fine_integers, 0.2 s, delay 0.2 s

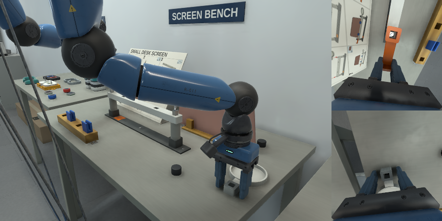R 252 -487 15, 0 0 -100, 27 96 0, 53. L 569 188 170, 0 0 -100, -94 35 0, 25. Base. Camera -246 -577 387, 83 45 -33, 47 -88 -2
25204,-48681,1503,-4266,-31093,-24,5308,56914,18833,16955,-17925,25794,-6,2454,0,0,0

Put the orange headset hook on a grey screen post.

25214,-48674,1532,-4266,-31092,-22,5308,56946,18840,14362,-17886,25834,-23,9,13,-7,0
